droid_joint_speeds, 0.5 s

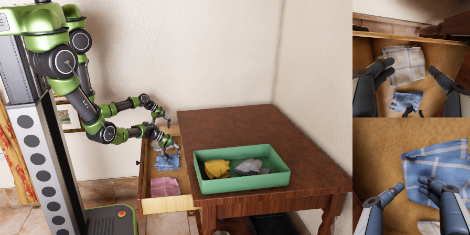R joints -51 16 55 -67 -57 -85, 511 101 662, 35 -6 -94, -91 20 -35, 28, tips 0 -23 145, 12 22 146, -12 22 146. L joints 29 -8 97 34 -50 134, 477 373 717, 17 -2 -98, 98 -8 18, 69, tips 0 44 145, 12 -43 147, -12 -42 147. Torso joints 601. Base. Camera 363 -1187 1542, 12 89 -43, 99 -16 -5

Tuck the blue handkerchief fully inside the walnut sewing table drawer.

[0.07, -0.27, 0.55, 0.34, -0.01, -0.29, 0.76, 0.000, 0.000, 0.000, 0.000, 0.000, 0.000, 0.000, 0.000, 0.000, 0.00, 0.00, 0.00, 0.00, 0.00, 0.00, 0.45, 0.000, 0.000, 0.000, 0.000, 0.000, 0.000, 0.000, 0.000, 0.000, 0.000, 0.000, 0.000, 0.000]
